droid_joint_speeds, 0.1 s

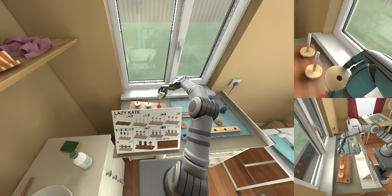R joints 26 47 20 66 31 55 -49, 615 -1 172, -16 35 -92, 89 46 2, 35, tips 12 7 104, 12 70 106, 5 38 52. Torso joints 589. Base. Camera 22 153 717, 72 -5 -69, -6 -100 0

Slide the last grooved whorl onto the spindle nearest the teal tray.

[0.00, 0.05, 0.01, 0.06, 0.02, -0.09, -0.07, 0.75, 0.000, 0.000, 0.000, 0.000, 0.000, 0.000, 0.000, 0.000, 0.000, 0.000, 0.000, 0.000, 0.00]
